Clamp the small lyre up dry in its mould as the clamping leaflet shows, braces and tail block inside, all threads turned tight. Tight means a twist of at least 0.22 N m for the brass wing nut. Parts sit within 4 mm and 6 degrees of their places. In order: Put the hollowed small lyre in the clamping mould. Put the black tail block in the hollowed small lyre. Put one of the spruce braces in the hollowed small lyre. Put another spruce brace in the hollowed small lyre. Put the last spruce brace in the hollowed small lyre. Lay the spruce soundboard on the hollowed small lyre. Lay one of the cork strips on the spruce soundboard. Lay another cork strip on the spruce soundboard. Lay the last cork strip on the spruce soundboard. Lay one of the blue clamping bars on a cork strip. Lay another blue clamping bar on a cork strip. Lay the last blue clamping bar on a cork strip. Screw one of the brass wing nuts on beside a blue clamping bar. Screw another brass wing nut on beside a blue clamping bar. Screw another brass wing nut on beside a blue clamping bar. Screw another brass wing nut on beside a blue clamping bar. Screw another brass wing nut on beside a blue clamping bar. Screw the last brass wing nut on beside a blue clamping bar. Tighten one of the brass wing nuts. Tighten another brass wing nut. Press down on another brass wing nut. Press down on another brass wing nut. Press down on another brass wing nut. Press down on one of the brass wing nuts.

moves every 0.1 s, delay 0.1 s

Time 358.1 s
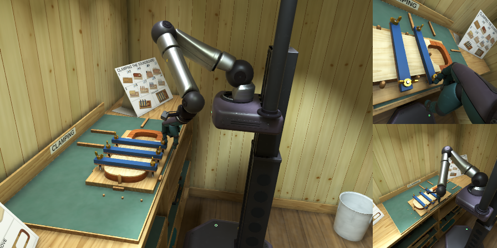C524 R488640504500600501438499579027t515516624i515572625m507543574r490541566l479540559e477540550

Ri503498500
Ri501501500
Ri499506500
Ri498507500
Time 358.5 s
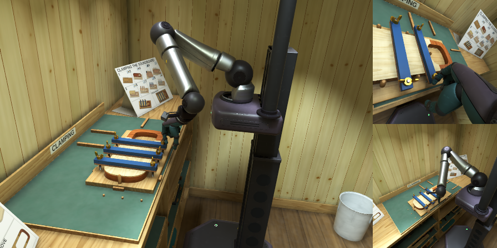C524 R489640505501600501438499579026t515516624i517572625m507543574r490541566l479540559e477540549

Ri498505500
R498499500
R493499497i499501500
R490499496
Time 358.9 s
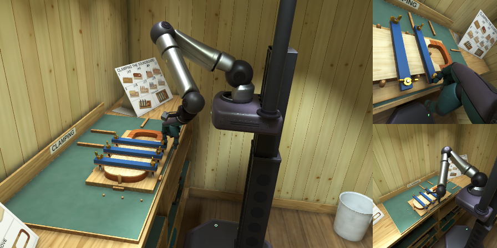C524 R488640505501600502438499579028t515516624i515576625m507543574r490541566l479540559e477540550

R491499496i500502500
hold
hold
Ri502504500
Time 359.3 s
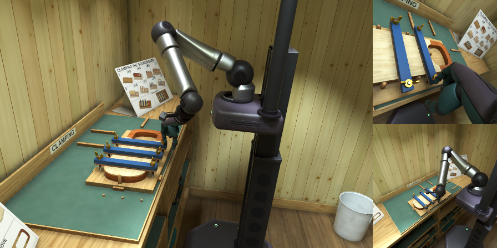C524 R488640504501600502439499579028t515516624i514575625m507543574r490541566l479540559e477540550

Ri502505501
hold
Ri503506501
R494499498
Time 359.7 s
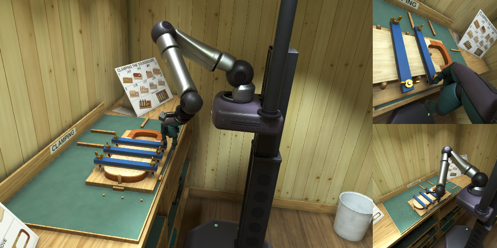C524 R488640504501600502440499580028t515516624i514575625m507543574r490541566l479540559e477540549

R493499498
Ri504506500
hold
Ri505507501
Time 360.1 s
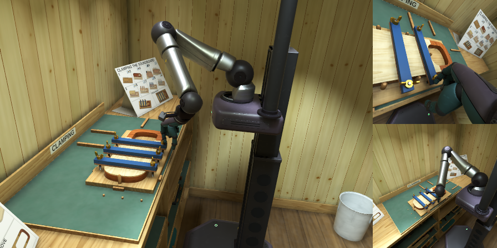C524 R487640504502600502440500580028t515516624i514575625m507543574r490541566l479540559e477540550

Ri505508501
hold
hold
R500499501i506509501
R505498504
